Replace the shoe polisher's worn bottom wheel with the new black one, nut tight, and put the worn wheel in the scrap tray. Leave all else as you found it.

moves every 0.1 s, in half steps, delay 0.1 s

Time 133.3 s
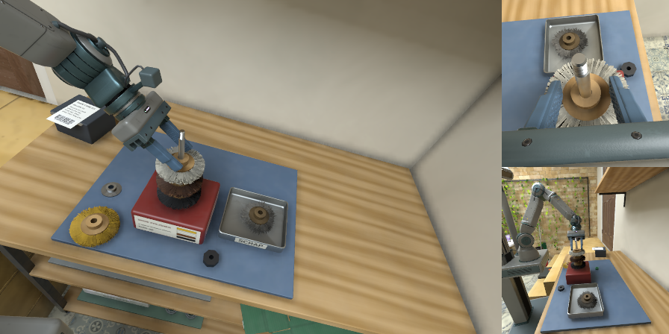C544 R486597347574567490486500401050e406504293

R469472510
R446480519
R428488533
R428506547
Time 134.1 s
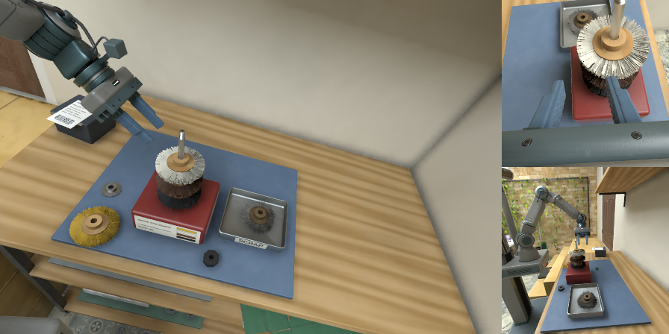C544 R468597361574567490486500401044e399509299

R520576570
R517584562
R514590550
R510594539
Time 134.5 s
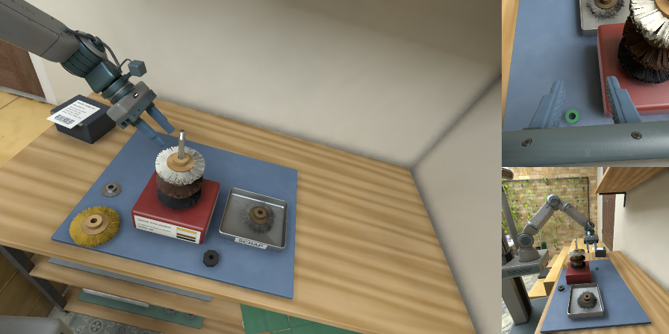C544 R472613376574567489486500401044e398524317

R502600527501500502500
R497598518e491570546
R495592510
R496572505
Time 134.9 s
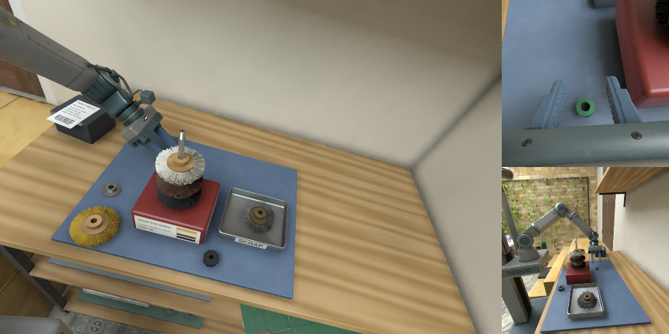C544 R473634383573567489486500401044e398539329

R498548501
R500524500
hold
hold
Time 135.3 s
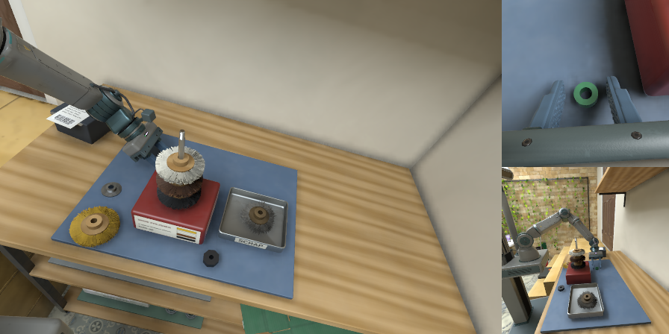C544 R472645383573567489486500401044e397547333

hold
hold
R500500500500500500460
R500500500500500500460
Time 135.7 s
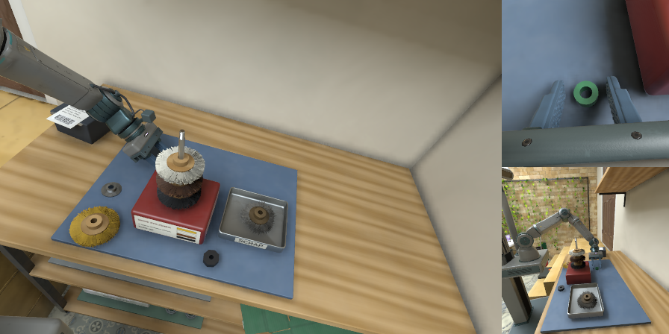C544 R472645383573567490486500401042e397547333

R500500500500500500473
hold
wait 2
R500486500
R499468498
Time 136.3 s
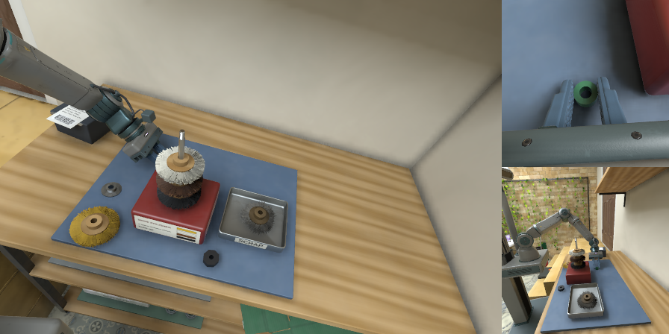C544 R472645383573567490486500401025e397547333

R499440487
R499416475
R498400466
R497398462
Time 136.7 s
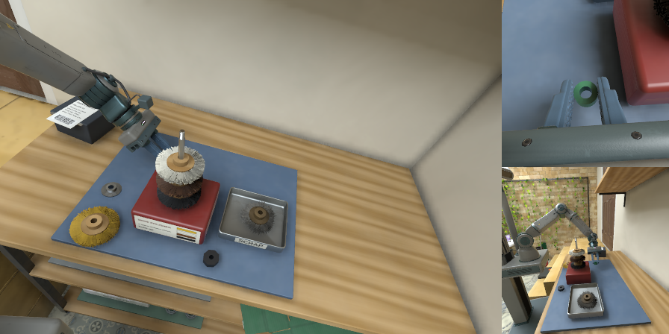C544 R472628379573567490486500401025e397533324

R500398458
R501398457
R501398457e504434431
R504398457
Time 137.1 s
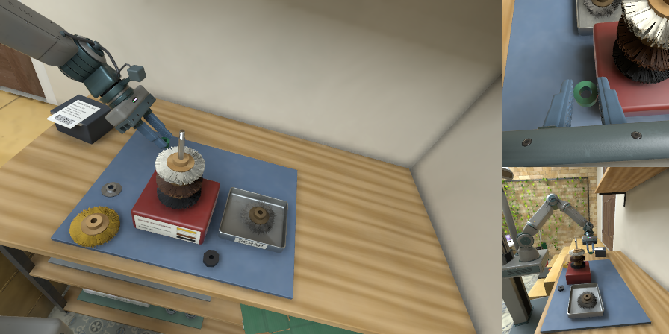C544 R471609371573567490486500401025e398521314

R507398458
R511398458
R515400460
R521402461
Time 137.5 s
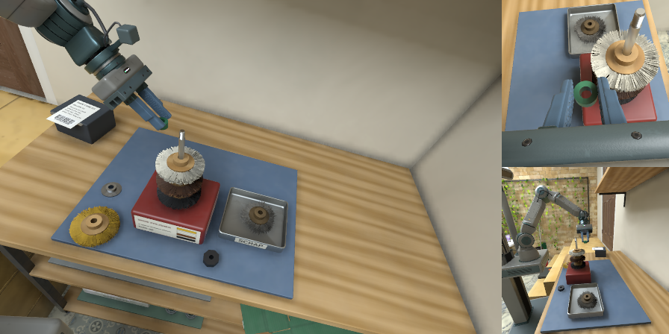C544 R473587362573567490486500401025e402507298

R534412464499500498500
R544432468
R551472468
R549506465
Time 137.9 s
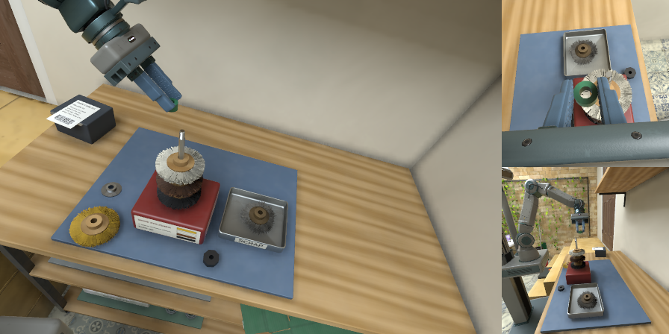C544 R480571354573567490486500401025e409500284

R533522463
R515520463
R503512475
hold
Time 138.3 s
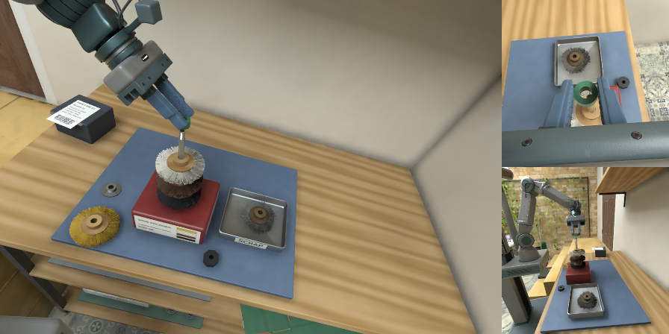C544 R486575347574567489486500401025e412498280

hold
hold
R500514500
R500530500
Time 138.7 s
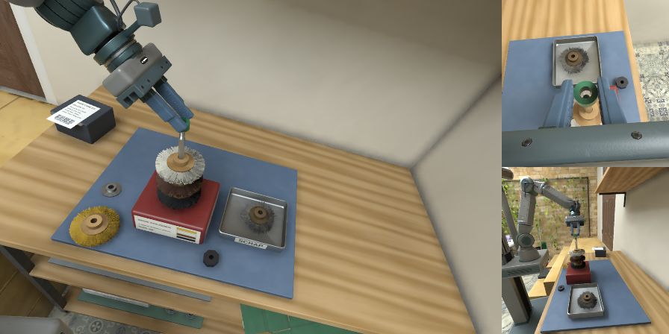C544 R486575346574567489486500401025e413498279

R501538502
R500532500
R500518500
hold
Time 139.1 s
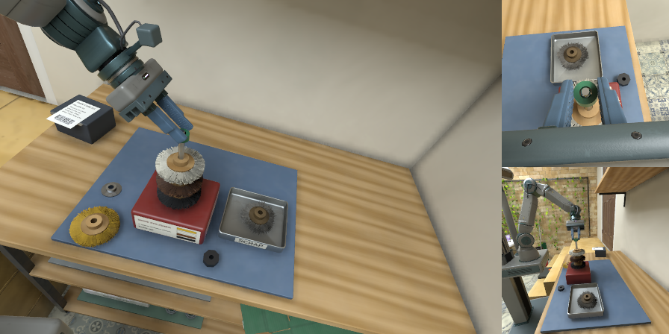C544 R486582346574567489486500401025e411499283

R500502500
hold
R500504500
R500526500e486510516
R500550500e480518532
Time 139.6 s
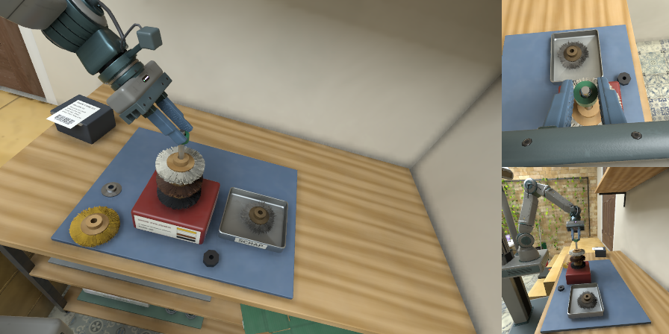C544 R486583346574567489486500401025e411499284

R500558500e483518537
R502548499e487514532
R499528498
hold
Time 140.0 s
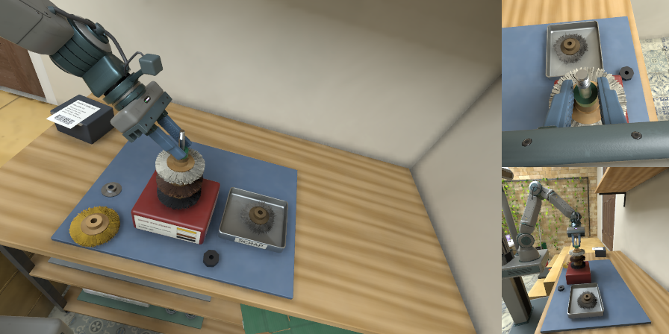C544 R487594346574567489486500401025e407503291

hold
hold
R500500500500500500519
hold
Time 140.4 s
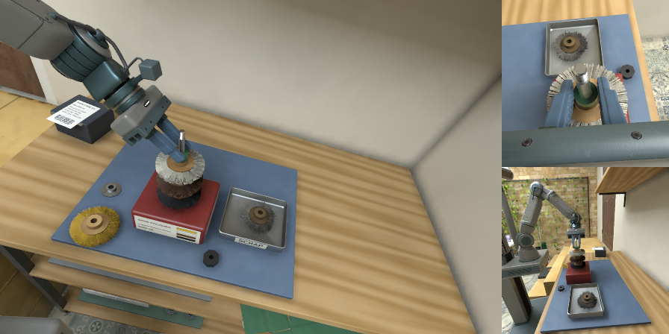C544 R486594346574567489486500401025e407503291

hold
hold
R500498500
R500486500
R497474502500502500506
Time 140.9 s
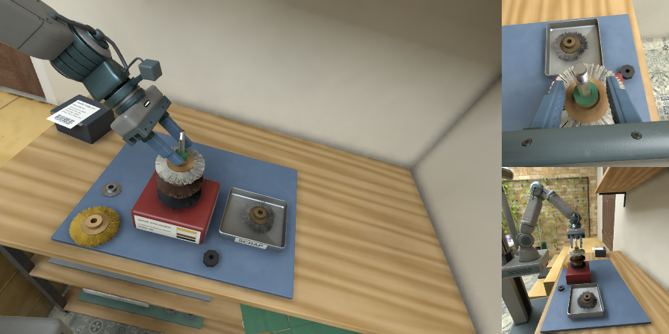C544 R486594346574567489486500401044e407503291

R479476504500506500500
R456486509500512500500
R430498508500518500500
R412510503500520500500
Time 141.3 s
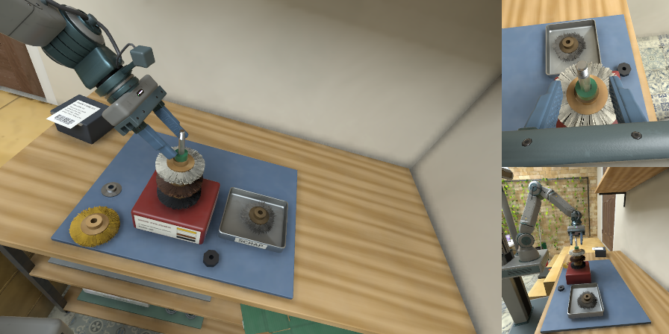C544 R482590347573567486481500402050e406502289

R409532490500520500500
R417550481500520500500
R433566468498518501500
R447576460498516501500
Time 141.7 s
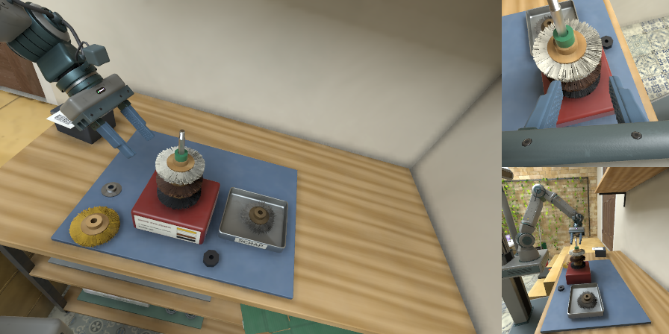C544 R463596346570567476468500405050e399505292

R462582453500514500500e462528526
R471586450500512500500e461530529
R477588451500510500500
R479588454501510502500
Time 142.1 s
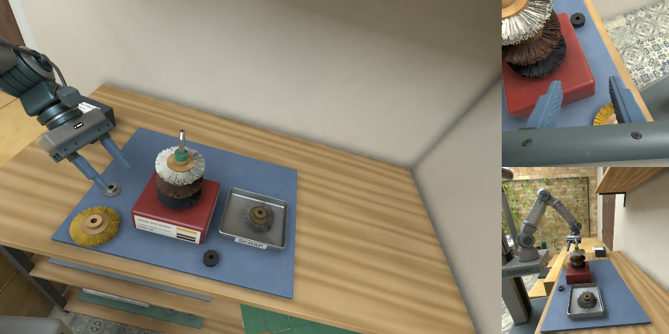C544 R454613337568567469458500409050e391511298

R471588464501510502500
R460584478500510500500
R459568490
R463552497501504502500
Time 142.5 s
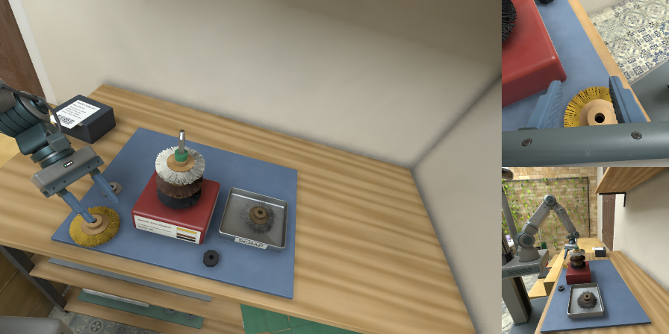C544 R448632330565567464452500413050e384521307

R478536499501504502500
R493528500
R500516500
hold
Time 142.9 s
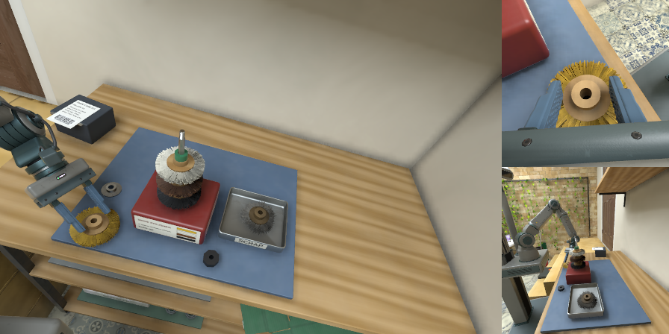C544 R442641329564567463449500414050e380527311

hold
R500500500498500501460
R500500500498500501460
R501500502500500500467
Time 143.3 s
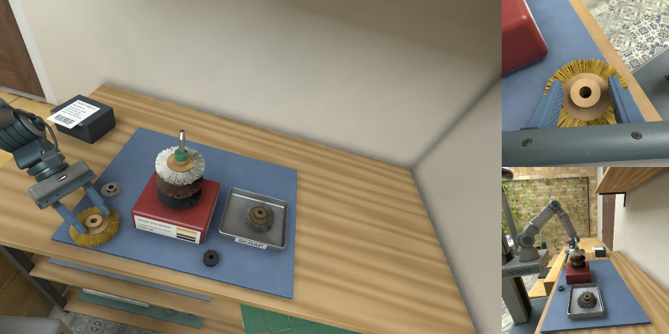C544 R442642329564567462449500414031e381527312

hold
hold
hold
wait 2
R500486500
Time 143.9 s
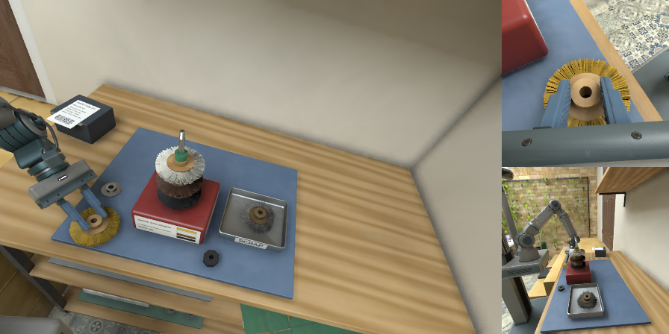C544 R443642329564567462449500414031e381527312

R502468499500498500500
R506438499500490500500e508454453
R513410499500482500500e515436429
R520394502500480500500
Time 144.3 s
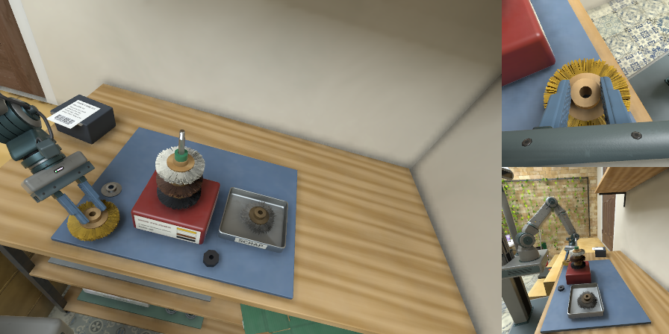C544 R444629329566567467455500410031e383518303

R525392503500482500500
R531392504499484498500
R531392504499484498500
R535392507499486498500
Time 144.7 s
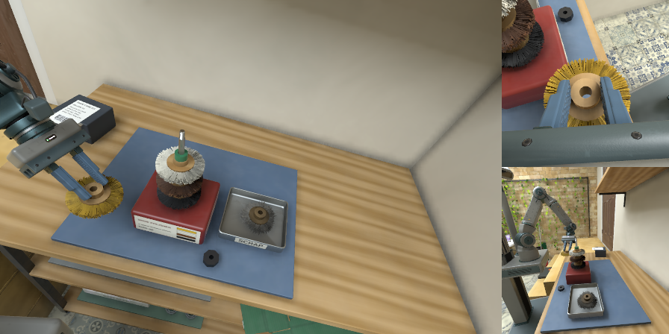C544 R449609330569567474466500406031e391506289

R540392511499486498500
R543394516499488498500
R545396519502490499500
R551400522502490499500
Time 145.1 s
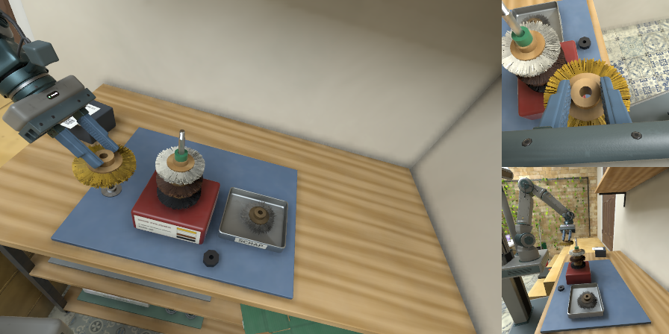C544 R457587332571567481475500403031e407497273

R557406528499490498500
R568418538499492498500
R573434546499492498500
R578470550502492499500
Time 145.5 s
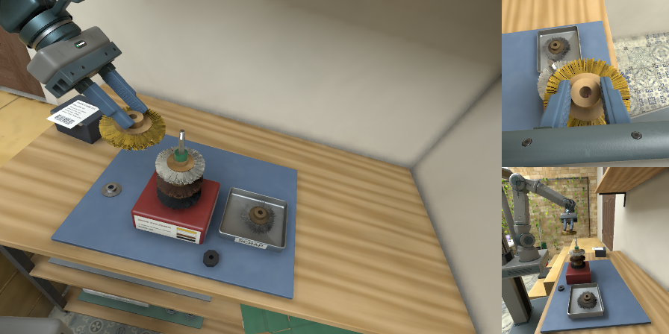C544 R470568338572567485481499402031e416494266

R577504549502494499500e470514558
R562526535502494499500e473516555
R541530517
R520520502500498500500
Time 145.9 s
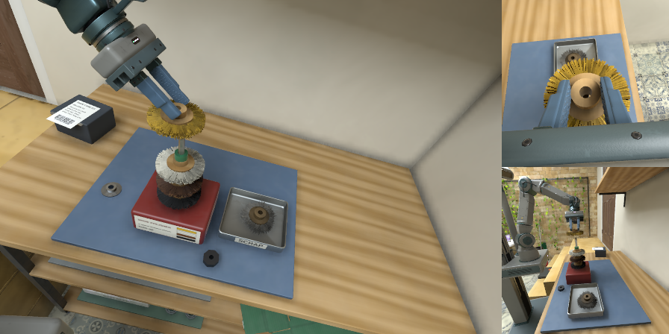C544 R485569346573567489485500401031e411497276

hold
R498502501
hold
R500502500
R500516500
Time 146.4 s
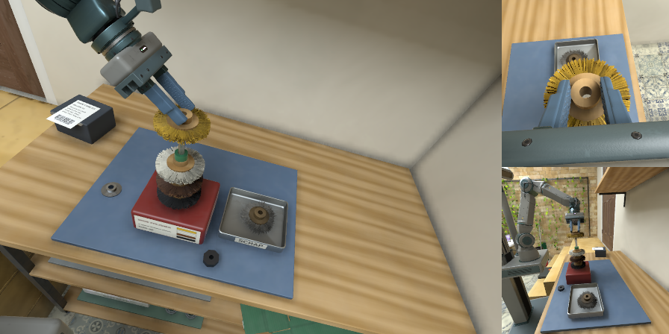C544 R486570346573567489486500401031e411498278

R500530500
R500536500
R500532500
R499520498
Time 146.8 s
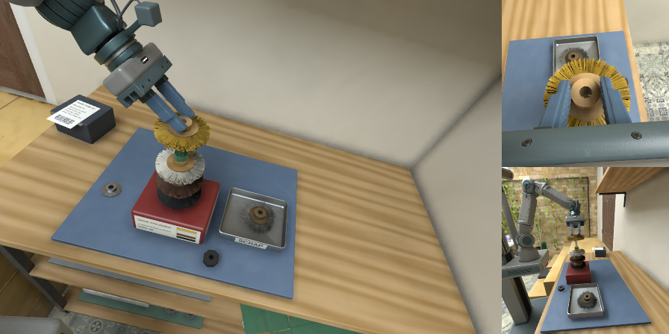C544 R486576346574567489486500401031e409499281

hold
hold
hold
R500518500
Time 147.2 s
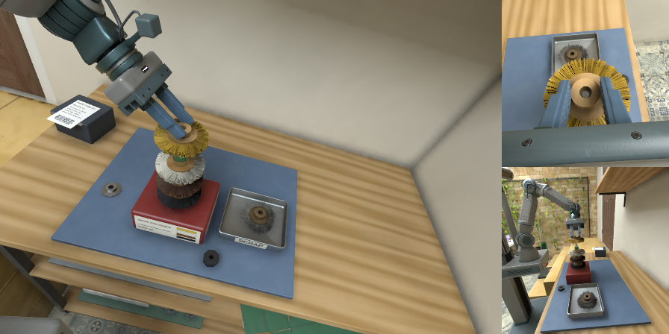C544 R486578346573567489486500401031e409499282

R500538500
R500542500
R500534500
R500518500
